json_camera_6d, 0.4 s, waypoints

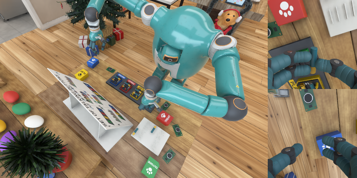R -238 -270 889, -3 58 81, -71 56 -43, 32, tips 0 -25 145, 12 24 147, -12 25 147. L 82 95 712, 3 47 88, -87 45 -21, 5, tips 0 12 129, 12 -9 130, -12 -9 131. Base. Camera 711, 4 -58 -82
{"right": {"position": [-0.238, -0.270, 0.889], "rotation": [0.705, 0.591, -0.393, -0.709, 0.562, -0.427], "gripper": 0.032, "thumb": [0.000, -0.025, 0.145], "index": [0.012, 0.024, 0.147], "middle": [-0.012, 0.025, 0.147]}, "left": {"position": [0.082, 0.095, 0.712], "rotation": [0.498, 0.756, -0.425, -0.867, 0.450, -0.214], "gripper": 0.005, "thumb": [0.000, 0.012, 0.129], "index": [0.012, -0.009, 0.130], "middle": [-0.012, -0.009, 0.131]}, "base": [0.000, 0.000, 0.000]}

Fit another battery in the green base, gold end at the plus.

{"right": {"position": [-0.238, -0.269, 0.889], "rotation": [0.705, 0.589, -0.396, -0.709, 0.566, -0.421], "gripper": 0.032, "thumb": [0.000, -0.025, 0.145], "index": [0.012, 0.024, 0.147], "middle": [-0.012, 0.024, 0.147]}, "left": {"position": [0.083, 0.057, 0.751], "rotation": [0.793, 0.558, -0.243, -0.609, 0.724, -0.323], "gripper": 0.000, "thumb": [0.000, 0.008, 0.127], "index": [0.012, -0.006, 0.128], "middle": [-0.012, -0.006, 0.129]}, "base": [0.000, 0.000, 0.000]}
